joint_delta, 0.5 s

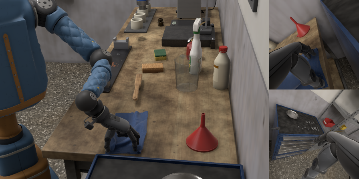R joints 98 28 -59 119 71 -115 79, 431 -100 400, 0 0 -100, 100 0 0, 96, tips 17 -13 122, 29 106 123, 6 107 125, -18 107 121. L joints 53 26 -63 79 20 -100 104, 571 259 17, -1 0 -100, -47 -88 1, 79, tips 17 0 124, 28 -95 125, 6 -95 124, -13 -40 66. Torso joints 464. Camera 1445 -249 781, -74 49 -47, 57 82 -5

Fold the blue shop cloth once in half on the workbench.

R500500500501500500500500 L505505505515504485497488t500492500i499508500m500510500r500500500
